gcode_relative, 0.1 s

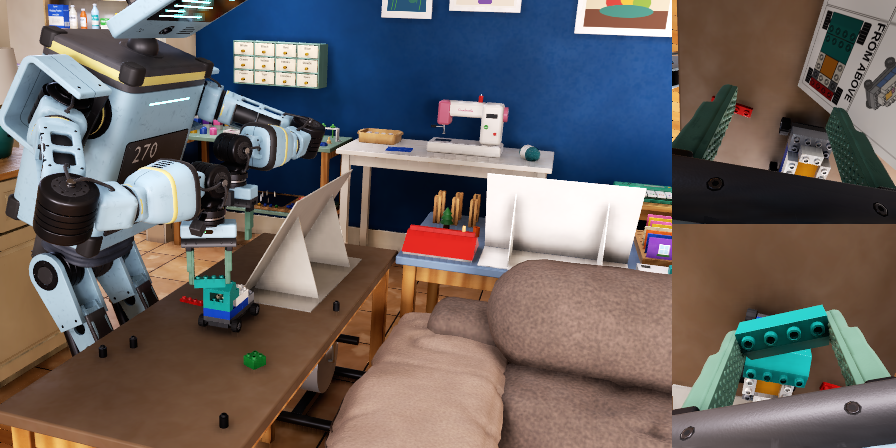R 350 -202 140, 1 0 -100, -89 -45 -1, 62. L 276 52 159, 0 0 -100, 100 1 0, 70. Base. Camera 1010 -1412 655, -29 92 -28, 95 32 4

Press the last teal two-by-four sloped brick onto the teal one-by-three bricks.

T1 G91 G1 X-0.1 Y13.3 Z6.4 A0.0 B0.2 C-4.2 S52.5
